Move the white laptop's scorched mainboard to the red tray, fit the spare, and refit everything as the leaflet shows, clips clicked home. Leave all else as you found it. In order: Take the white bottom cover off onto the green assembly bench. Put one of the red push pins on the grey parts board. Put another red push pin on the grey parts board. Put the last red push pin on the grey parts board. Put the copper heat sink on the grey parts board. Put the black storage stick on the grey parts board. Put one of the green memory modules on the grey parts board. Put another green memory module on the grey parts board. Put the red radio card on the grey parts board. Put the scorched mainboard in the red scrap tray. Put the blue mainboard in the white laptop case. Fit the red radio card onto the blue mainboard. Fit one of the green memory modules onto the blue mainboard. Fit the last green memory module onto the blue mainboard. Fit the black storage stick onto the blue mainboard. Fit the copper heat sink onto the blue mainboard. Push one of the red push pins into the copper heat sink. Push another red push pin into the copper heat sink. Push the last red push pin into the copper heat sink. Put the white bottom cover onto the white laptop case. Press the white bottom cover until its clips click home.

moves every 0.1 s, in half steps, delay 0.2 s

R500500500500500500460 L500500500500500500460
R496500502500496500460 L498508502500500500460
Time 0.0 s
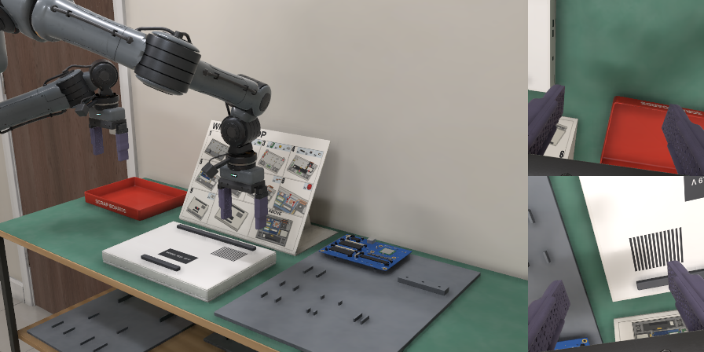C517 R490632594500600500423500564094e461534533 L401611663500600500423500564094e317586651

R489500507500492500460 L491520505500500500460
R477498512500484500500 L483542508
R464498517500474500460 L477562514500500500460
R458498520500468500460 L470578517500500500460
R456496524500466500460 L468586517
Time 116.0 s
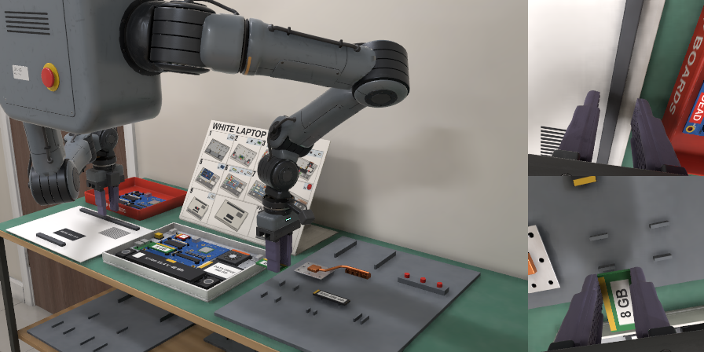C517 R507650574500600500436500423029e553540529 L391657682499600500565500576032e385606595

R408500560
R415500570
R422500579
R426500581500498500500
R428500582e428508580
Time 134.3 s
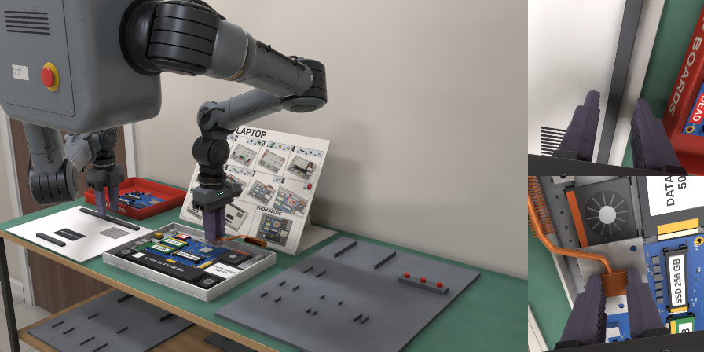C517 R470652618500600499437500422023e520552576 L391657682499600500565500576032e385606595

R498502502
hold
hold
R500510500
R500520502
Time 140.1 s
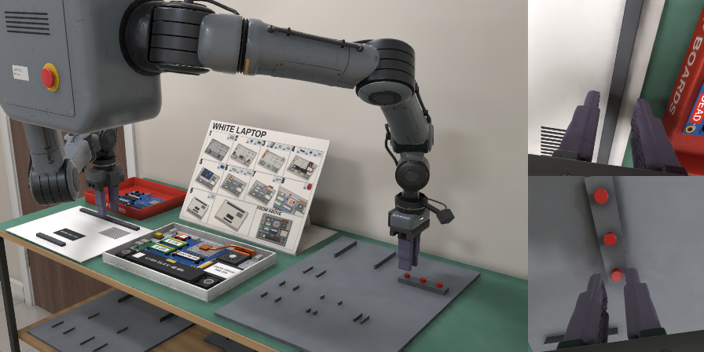C517 R581654575500600500437500422020e554539524 L391657682499600500565500576032e385606595

R500512498
R500508498
R500504500
hold
hold
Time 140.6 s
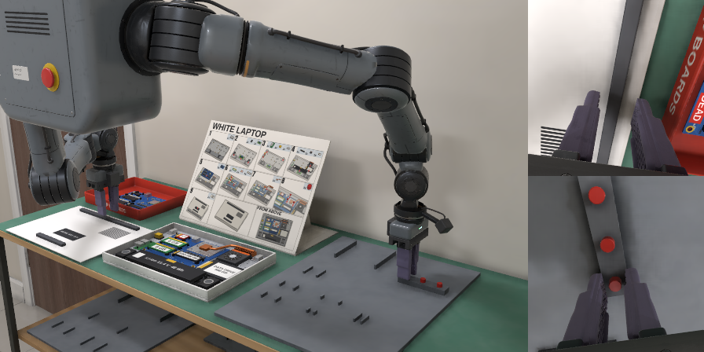C517 R580659575500600500438500422020e553541525 L391657682499600500565500576032e385606595

R500500502500500500480
hold
R500500500
hold
hold
hold
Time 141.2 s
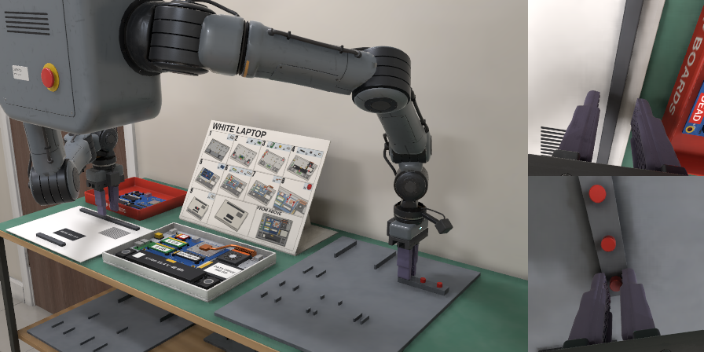C517 R580659576500600500438500422011e553542525 L391657682499600500565500576032e385606595

R500498500
R500494500
R500488500
R502478500
R496470500e507476493
R474472502
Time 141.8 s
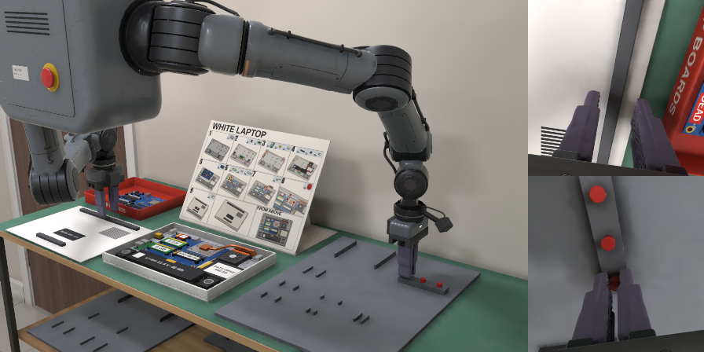C517 R580657575500600500438500422010e553541525 L391657682499600500565500576032e385606595

R449476505
R421484505
R403488507
R393494508
R391498508
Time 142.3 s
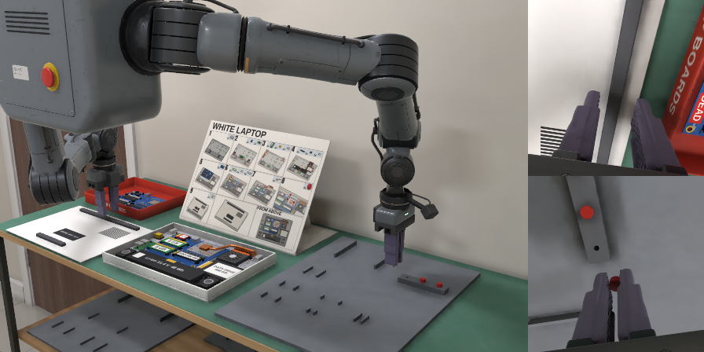C517 R570651576500600500438500422010e555536520 L391657682499600500565500576032e385606595

R391500508e499504510
R393502508e498504518
R393500510
R391500510
R391502508
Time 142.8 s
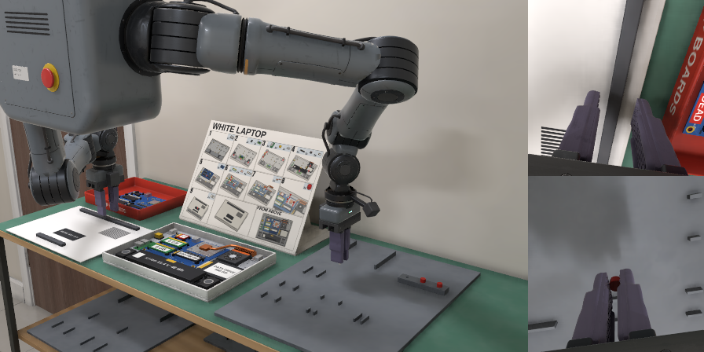C517 R540650579500600500437500422010e555537521 L391657682499600500565500576032e385606595

R393500508
R393500508500498500500e483522557
R392500512e475524568
R394500518e469528575
R395500526e460530581
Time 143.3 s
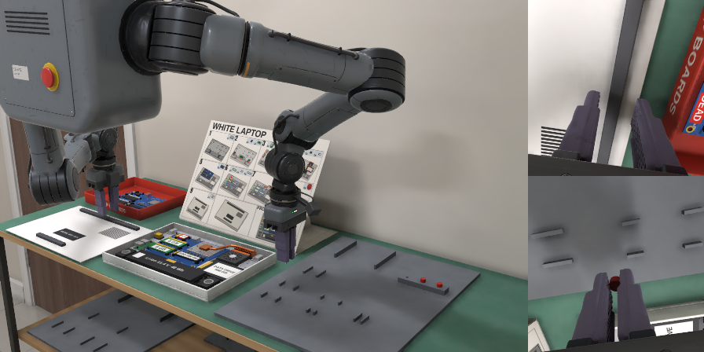C517 R510650581500600500438500422010e551543532 L391657682499600500565500576032e385606595

R400500539e450528588
R407500553e441526591
R415500566e438520586
R423500575e432516582
R428500582e429510576
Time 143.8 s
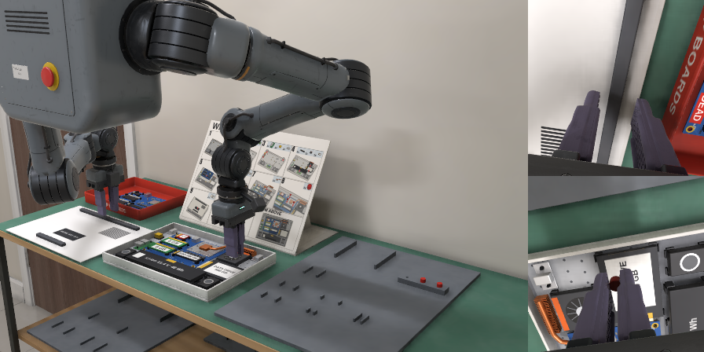C517 R482650591500600500438500421010e539551555 L391657682499600500565500576032e385606595

R432502582
R436506580
R443514573
R457516552
R473514534
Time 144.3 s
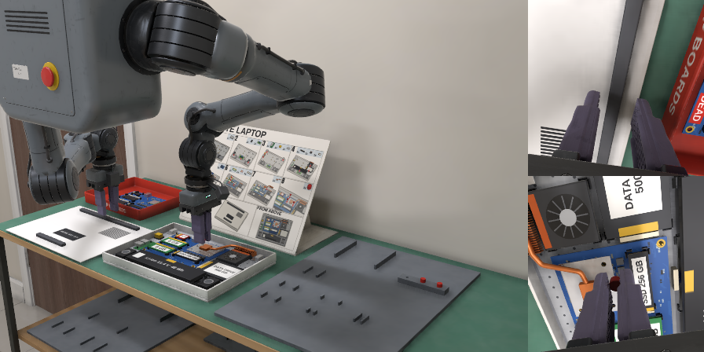C517 R463650612500600499438500422010e519554576 L391657682499600500565500576032e385606595

R488508517
hold
hold
hold
R502510500
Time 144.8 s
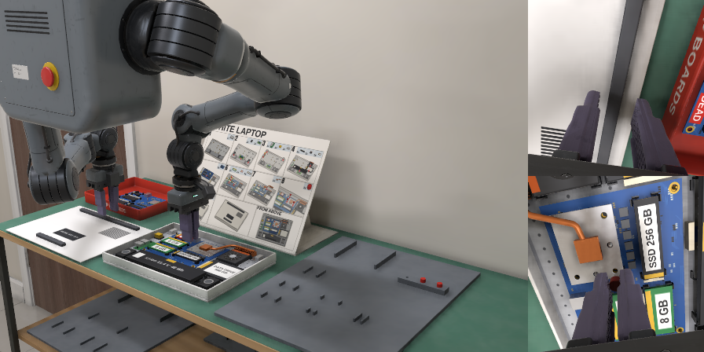C517 R456653621500600500438500421010e510556581 L391657682499600500565500576032e385606595

R502520500
R500522500
R500518500
R500512502
R500510500
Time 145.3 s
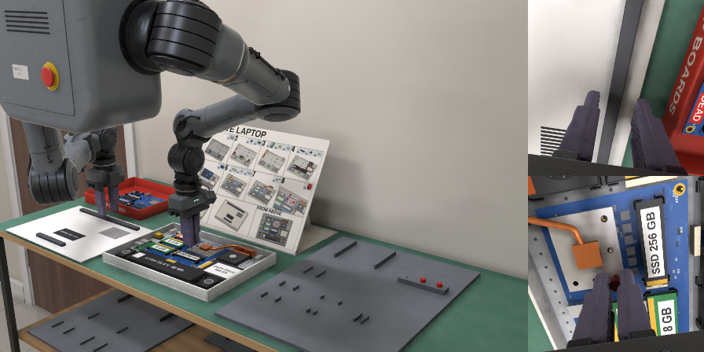C517 R456657621500600500438500421010e509558581 L391657682499600500565500576032e385606595

R500510500
R500510502
R500512500
R500514502
R502514502
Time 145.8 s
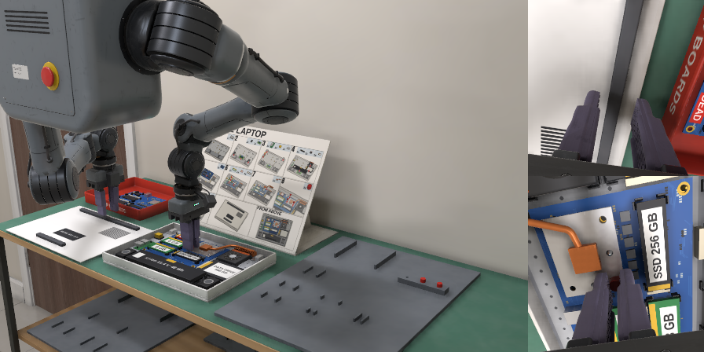C517 R456659621500600499438500421010e508559580 L391657682499600500565500576032e385606595

hold
hold
R502508502
R502502502502502500510
R502502502502502500504
hold
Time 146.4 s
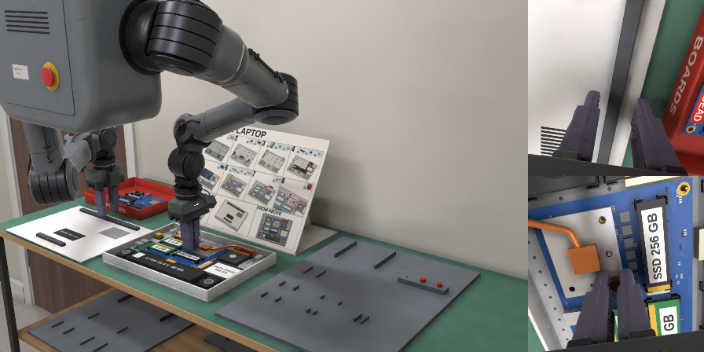C517 R456659621500600499438499421010e508559580 L391657682499600500565500576032e385606595

hold
R500500502
R500488500
R502474498500500500506e507482507
R521468492
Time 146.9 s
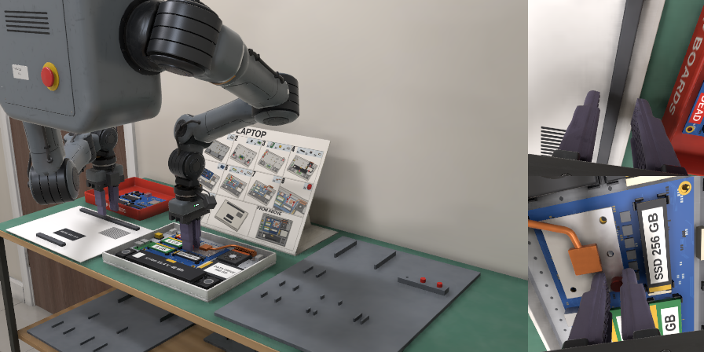C517 R456659621500600500438500422014e509559580 L391657682499600500565500576032e385606595

R544468484
R569472472
R590478466
R600488461
R602496459
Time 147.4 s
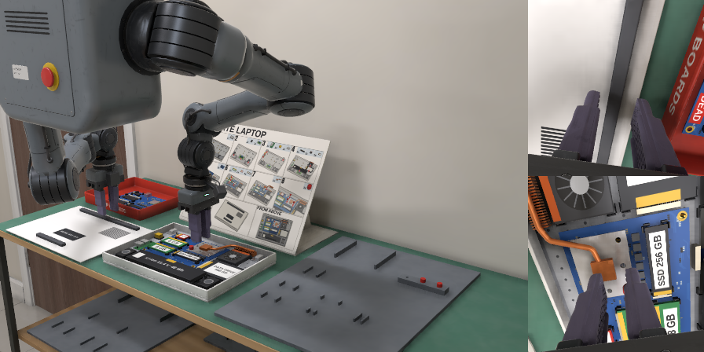C517 R462652618500600500438500422020e519554577 L391657682499600500565500576032e385606595

R602500459e566476438
R602500459
R602500461
R604500460
R604500460
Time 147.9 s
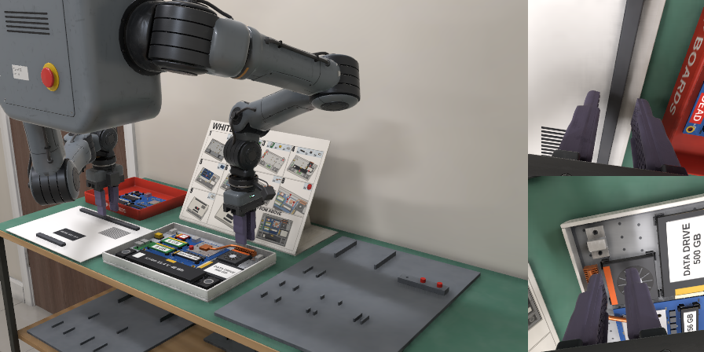C517 R493650606500600500438500422020e538548559 L391657682499600500565500576032e385606595

R602502459e536476433
R602502461e530476439
R602500461e526478438
R602500459e522480440
R604500460
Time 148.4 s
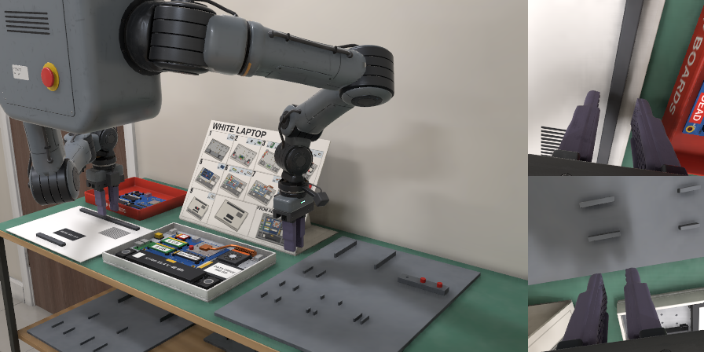C517 R519650596500600500438500422020e550542539 L391657682499600500565500576032e385606595

R604500460
R602500459
R602500459
R602500461e505488470
R604500462e504486480
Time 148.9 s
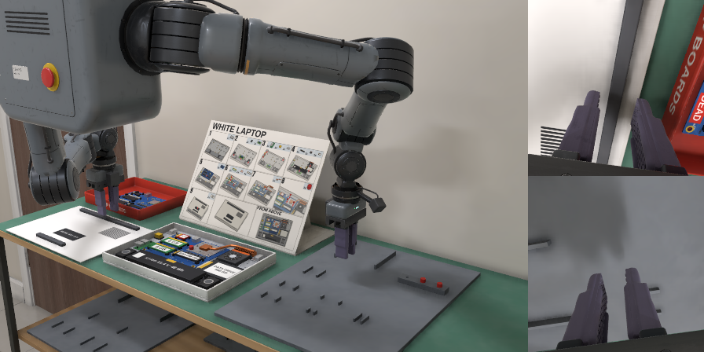C517 R550650584500600500438500422020e554537524 L391657682499600500565500576032e385606595

R602500461
R596506461
R588514466
R567516474
R542514484
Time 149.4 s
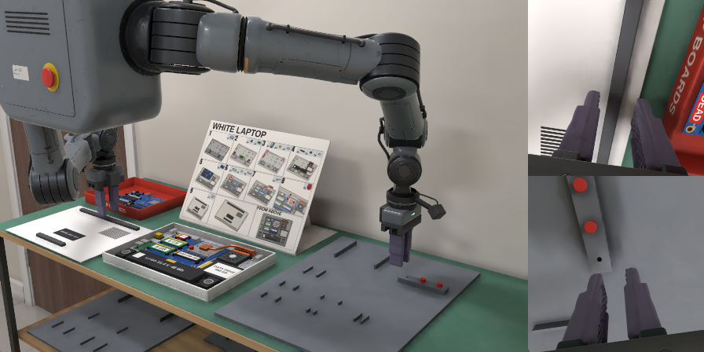C517 R578650573500600500438500422020e555535519 L391657682499600500565500576032e385606595

R521508492
hold
hold
hold
R500512502
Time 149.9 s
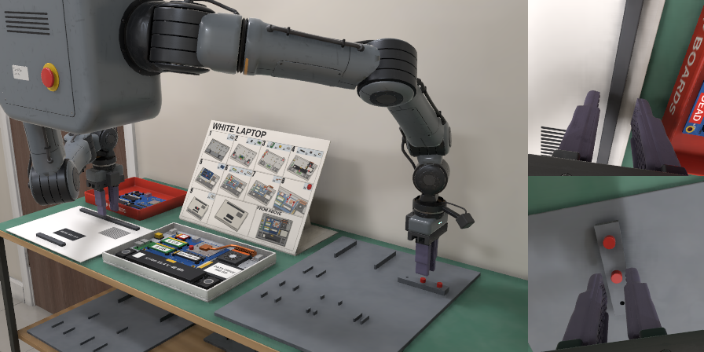C517 R588653569500600500438500422020e554538521 L391657682499600500565500576032e385606595

R498524502
R498524500
R500516500
R502512500
R500508500
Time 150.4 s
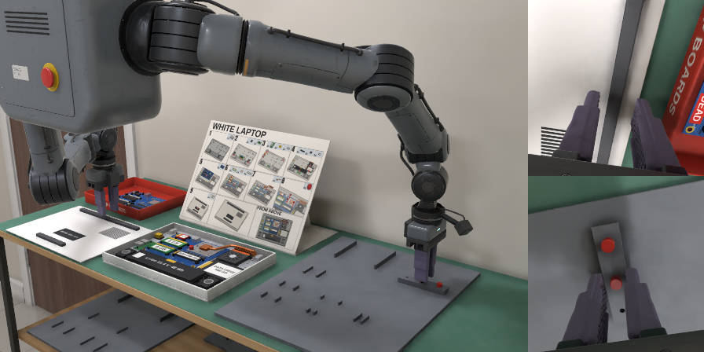C517 R588657569500600500438500422020e554540522 L391657682499600500565500576032e385606595

hold
R500500500
R500500500500500500480
hold
hold
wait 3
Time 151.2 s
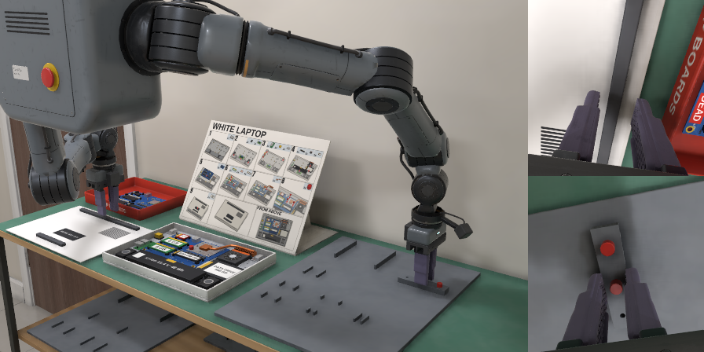C517 R588659569500600500438500422020e553542523 L391657682499600500565500576032e385606595

R500498500
R500494500
R502488500
R502478500
R496470502
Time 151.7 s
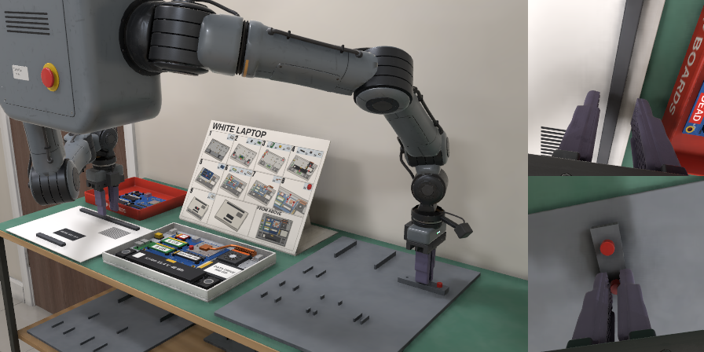C517 R588658569500600500438500422010e553541523 L391657682499600500565500576032e385606595

R476472504
R451478505e506476478
R425484509
R406488513
R398494512
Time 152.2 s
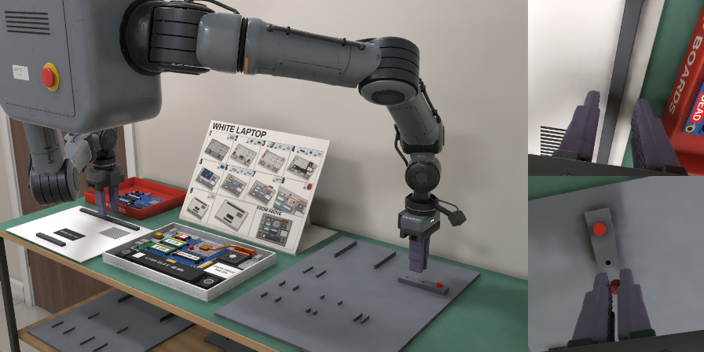C517 R583652569500600500438500422010e555536518 L391657682499600500565500576032e385606595

R396498512
R396500512
R396500514500500500500e499506512
R396500514e498508522
R398500514e497510528
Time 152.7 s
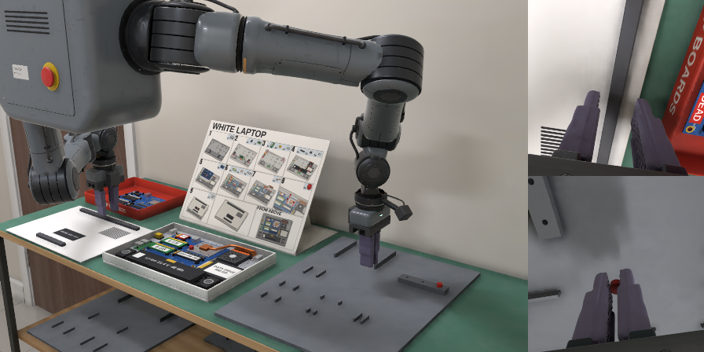C517 R556650573500600500438500422010e555536514 L391657682499600500565500576032e385606595

R396500514
R396500512
R394500512
R396500514
R396502514e482522565
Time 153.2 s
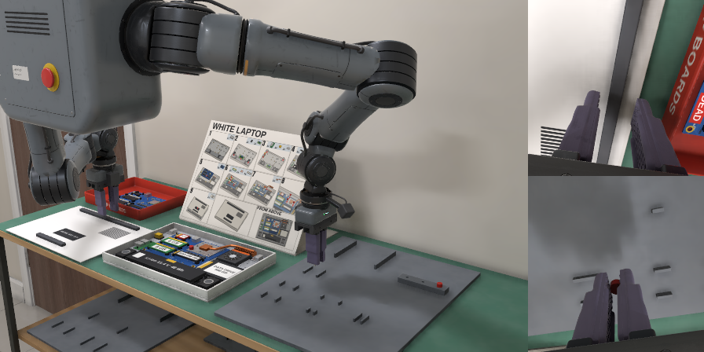C517 R527650577501600500438500422010e554539522 L391657682499600500565500576032e385606595

R396502516
R398500518
R399500525
R408500539
R416500558
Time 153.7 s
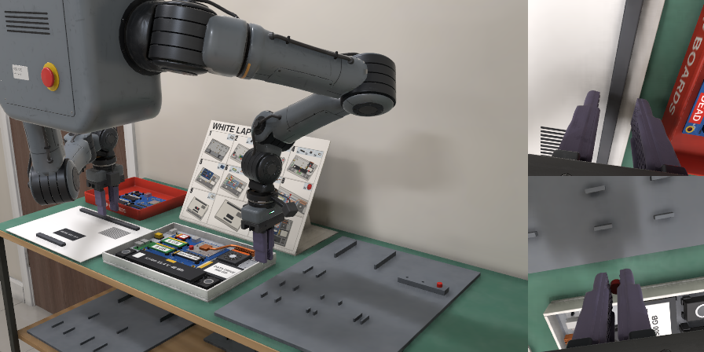C517 R498650582500600500438500422010e548546539 L391657682499600500565500576032e385606595

R427500573e441512591
R438502583
R446506581
R451514572
R465516553
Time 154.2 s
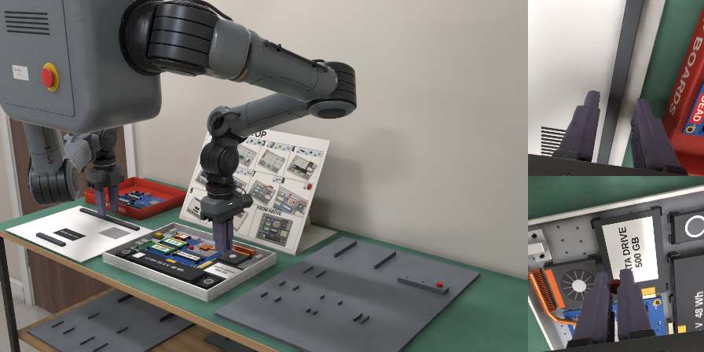C517 R477650599501600500438500422010e533552563 L391657682499600500565500576032e385606595

R479514534
R490508517
hold
hold
hold
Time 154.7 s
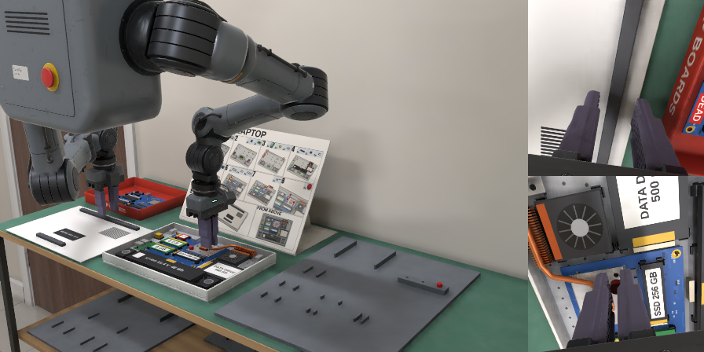C517 R468653611500600500438500422010e523555573 L391657682499600500565500576032e385606595

R502510500
R502520500
R500520500
R500516500
R500514500
R498512500
